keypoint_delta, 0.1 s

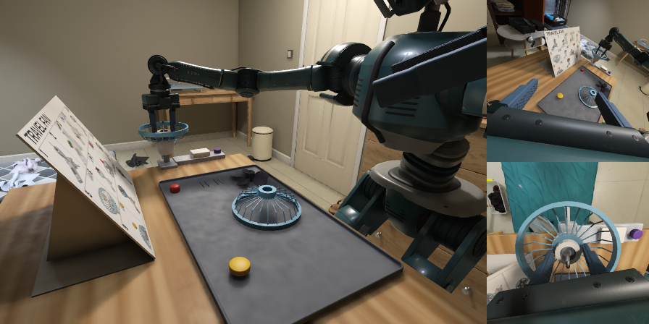R -269 232 898, 0 100 0, 79 0 62, 54. L 142 14 252, -74 44 52, 54 -9 84, 110. Base. Camera 362, 1 36 93, 100 -2 0

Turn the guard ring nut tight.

R500500500510500489490500511 L500500500 B500500500
